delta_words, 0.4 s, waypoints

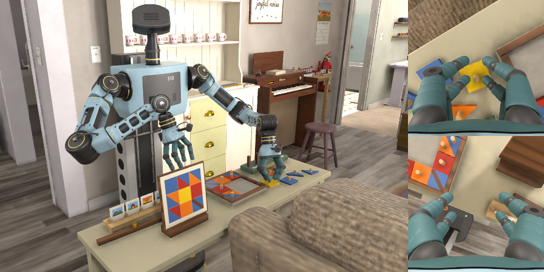R -81 473 1134, 33 93 -15, -43 0 -90, 69, tips 19 -43 131, 19 43 131, -19 43 131, -19 -43 131. L 272 588 1249, 8 93 -35, -98 0 -21, 19, tips 19 17 131, 19 -18 131, -19 -18 131, -19 18 131. Base. Camera 1407, 0 31 95, 100 0 0

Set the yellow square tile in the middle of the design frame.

R right 0 open 1i500500500m500501500r500500500 L down 6 near 1 close 18t500490500i500510500m500509500r500492500 B500500500
